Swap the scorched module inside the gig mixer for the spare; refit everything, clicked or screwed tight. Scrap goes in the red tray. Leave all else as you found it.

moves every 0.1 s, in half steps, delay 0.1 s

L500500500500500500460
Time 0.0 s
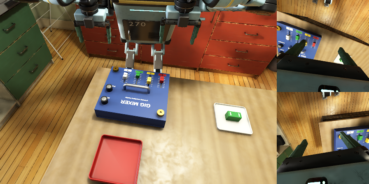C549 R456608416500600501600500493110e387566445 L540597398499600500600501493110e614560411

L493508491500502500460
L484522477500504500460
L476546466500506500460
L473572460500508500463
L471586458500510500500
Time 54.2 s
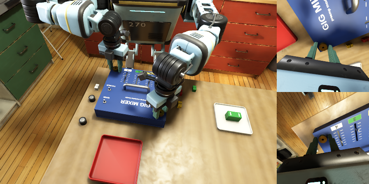C549 R477632398501600501582499442035e405575424 L523632337501600500589499546035e569582398

R500500500502612500500 L500500500500612502500e506498500
R500500500502610500500e502488502 L500500500500612500500
R500500500502610500500 L500498500500612500500
R500500500500612500500e500484504 L500500500500612500500
R500500500500612500500 L500500500500612500500
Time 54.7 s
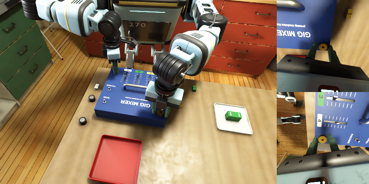C549 R477632398502600502492502400035e405571424 L523632337500600500584500446035e570582398

R500500500502612500500e504484502 L500500500500612500500
R500500500502612500500 L500502500500612500500
R500498500502610500500 L500500500500612500500
R500500500502610500500e504480504 L500500500502612500500e496496502
R500500500502612500500 L500500500502612500500
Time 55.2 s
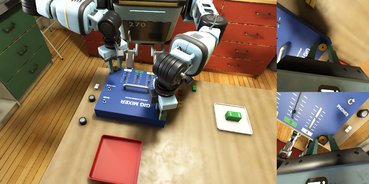C549 R477632398502600501415502447035e405569425 L522632337500600500506500400035e570583398

R500500500502612502500 L500500500500612500500
R500500500502610502500 L500500500500614502500
R500500500502610500500e504480504 L500500500500612502500e506498498
R500500500500612500500 L500500500500612500500
R500500500500612500500 L500498500500612500500
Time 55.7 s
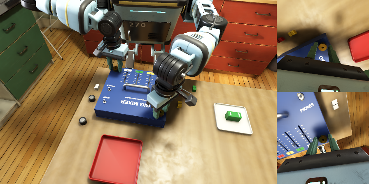C549 R477632398502600502411501546035e407564426 L523632337500600500417500445035e570583398

R498500502502610500500e506482504 L500500500500612500500
R500500500502610500500 L500500500500612500500
R500500500502604500500 L500500500500604502500
R500500500502566500500 L500502500500566502500e502494498
L500502500500524500500
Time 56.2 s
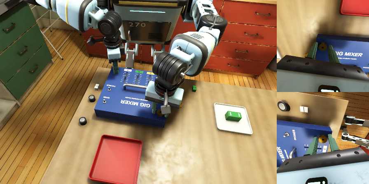C549 R477632398502600501499499600035e408559427 L523632337500600500412500548035e570583398

hold
hold
R500500500498454500465e500500500 L500498500500452500465
R500500500498408500500 L500498500500406500500
R500500500498392500500 L500500500500390500500
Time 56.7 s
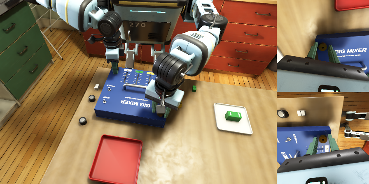C549 R477632398502600501480499598025e408560427 L523632337500600500405500530024e570582398

R500500498498390500500 L500500500500388500500
R500500500498390500500 L500500500500388500500
R500500500498390500500e496512498 L500500500500388498500
R500500500498388498500 L498500500500388498500e498494504
R500500500498388498500 L498500500500388498500
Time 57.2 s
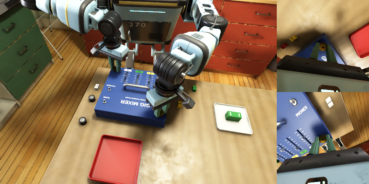C549 R477632398501600502410500544023e407564426 L523632337500600500419500441023e570583398

R500500500498390498500 L498502500500388498500
R500500500498390498500 L500502500500388498500
R500500500498390498500e494514500 L498502500500388498500e496496502
R500500500498390496500 L498502500500388500500
R500500500498388496500 L498502500500388500500
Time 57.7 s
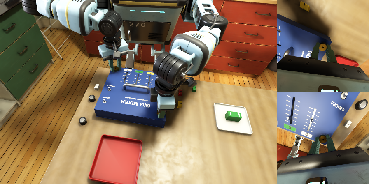C549 R477632398501600502422501437023e406569424 L523632337500600500520500402023e570582398

R500500500498388498500e496510500 L498502500500388500500
R500500500498390498500 L498502500500388498500
R500500500498390498500 L498502498500388498500
R500500498498390498500 L498502498500388500500e498496500
R500502498498390498500e500512498 L498502498498388500500
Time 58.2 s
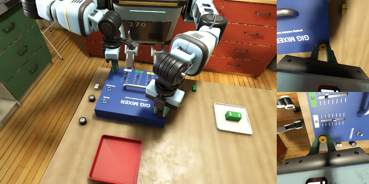C549 R477632398501600501504501400023e405572424 L523632338500600500591500458023e570583398

R500502498498390498500 L498502498498388498500
R500502498498388498500 L498502498500388498500
R500502498498388498500e496512500 L498502498500388498500
R500502498496390498500 L500502500498388498500
R500502498496390498500 L500502500498388498500e504492500
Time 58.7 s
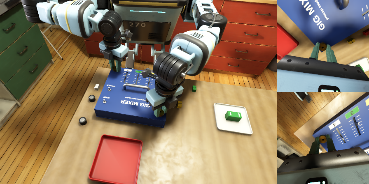C549 R477632398501600502588500453023e405576423 L523632338500600500581500558023e570582398

R500502498498390498500 L500502500500388500500
R500502498498390498500e498510500 L500502500500388500500
R500502498498390498500 L500502500500388498500
R500502498498388498500 L500502500500388498500
R502502498498396496500e496508500 L500502500500394500500
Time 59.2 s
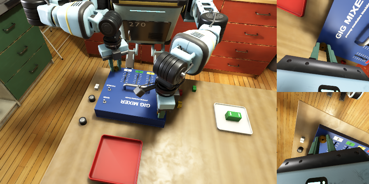C549 R477632398500600502580499560023e405579423 L523632337500600500480500598023e570581398

R502502498498436496500 L500502500500434500500
R502502498498476498500 L500502500500476500500
hold
hold
R500500500500500500500
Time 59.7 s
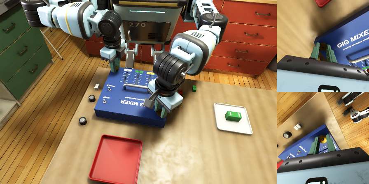C549 R477632398501600501550498586023e405579423 L523632337500600500443500583023e570582398

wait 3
R502500498500548498512 L500502500500546500512
R502502498500594500500 L500502500500594500500
R500502500502610500500e500490502 L500502500500612500500
R500500500502610500500 L500500498500612500500
R500500500502612500500e502484502 L500498500500612500500
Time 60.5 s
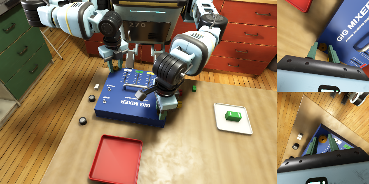C549 R477632398501600501592498538035e405578423 L523632337500600500505500600035e570583398

R500500500502610500500 L500500500500612500500
R500498500502610500500 L500500500500612500500e500496500
R500500500502610500500 L500500500502612500500
R500500500500610500500 L500498500500612502500
R500500500500612500500e502488502 L500500500500612502500
